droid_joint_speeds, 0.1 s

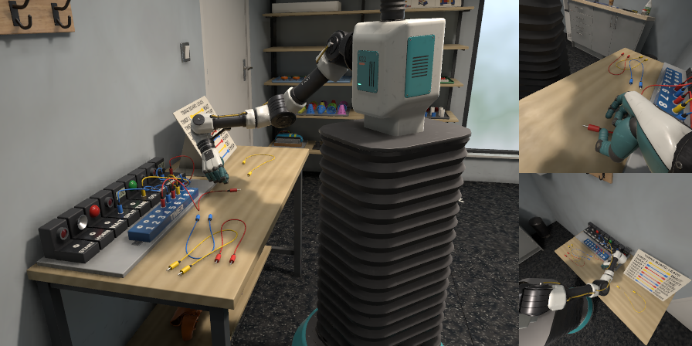R joints 20 44 63 82 -105 -72, 341 -437 760, -39 17 -91, 40 92 0, 11, tips 17 29 106, 18 65 107, 6 43 74, -10 40 66, -22 39 60. Torso joints 336. Base. Camera 843 905 1307, -40 -85 -34, -90 44 -3

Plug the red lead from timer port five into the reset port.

[-0.11, -0.10, -0.09, -0.09, 0.14, -0.15, 0.89, 0.000, 0.000, 0.000, 0.000, 0.000, 0.000, 0.000, 0.000, 0.000, 0.000, 0.000, 0.000, 0.000, 0.000, 0.000, 0.000, 0.000, 0.000, 0.00]
